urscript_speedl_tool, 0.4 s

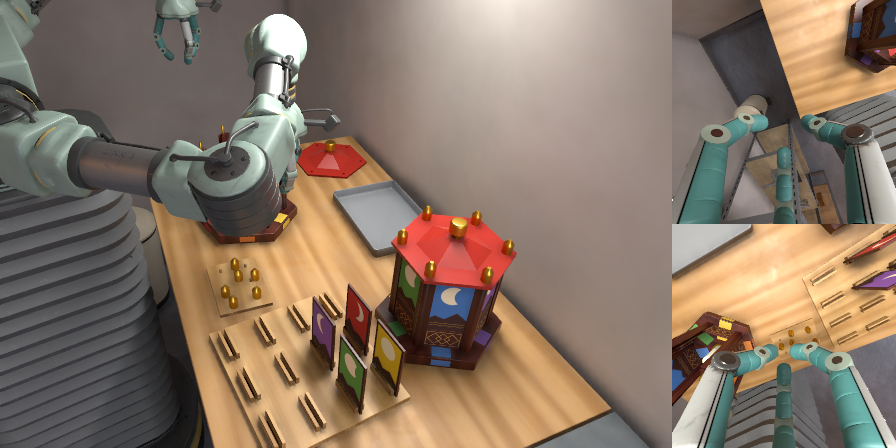R -79 492 783, 1 100 -3, -52 -2 -85, 17, tips 0 -16 146, 14 8 147, -15 8 147. L -350 430 1241, 0 100 0, 55 0 -83, 43, tips 0 30 147, 25 -15 147, -25 -15 147. Base. Camera 713, 2 60 80, 100 -4 0

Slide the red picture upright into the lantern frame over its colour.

speedl(in_tool([0.097, 0.025, 0.009, 0.00, -0.02, 1.14]), a=5) # right
rq_move(224) # right
set_thumb([0.000, 0.000, 0.000]) # right
set_index([0.000, 0.000, 0.000]) # right
set_middle([0.000, 0.000, 0.000]) # right
speedl(in_tool([0.000, 0.001, 0.000, 0.00, 0.00, 0.00]), a=5) # left
rq_move(177) # left
set_thumb([0.000, 0.000, 0.000]) # left
set_index([0.000, 0.000, 0.000]) # left
set_middle([0.000, 0.000, 0.000]) # left
set_base([0.000, 0.000, 0.000])
